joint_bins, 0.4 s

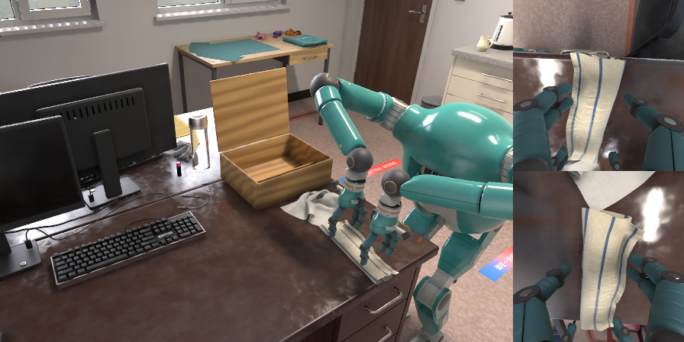R joints 144 48 -110 106 106 -63 -101, 491 -41 47, 9 -1 -100, -100 -2 -9, 83, tips 0 -49 146, 12 51 146, -12 50 146. L joints 128 59 -91 110 -85 76 77, 504 96 47, 9 0 -100, 100 0 9, 74, tips 0 46 145, 12 -46 147, -12 -45 147. Torso joints 322. Base. Camera 1247 599 810, -48 -72 -51, -83 55 1

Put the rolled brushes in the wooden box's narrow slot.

127 138 126 123 141 123 108 154 128 131 128 128 123 128 128 124 128 126 133 130 116 141 134 108 149 128 128 128 128 128 128 128 128 128 129 128 128 128
